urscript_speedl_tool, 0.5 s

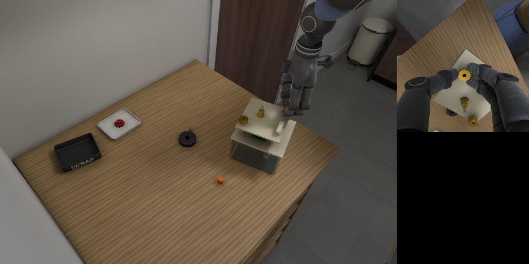R 279 580 634, 0 100 0, 11 0 -99, 15, tips 0 -19 177, 15 17 178, -15 18 178. Base. Camera 754, 2 74 67, 100 -3 0

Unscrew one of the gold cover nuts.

speedl(in_tool([-0.006, 0.003, 0.000, 0.01, 0.00, -1.83]), a=5)
rq_move(254)
set_thumb([0.000, 0.000, 0.000])
set_index([0.000, 0.000, 0.000])
set_middle([0.000, 0.000, 0.000])
set_base([0.000, 0.000, 0.000])
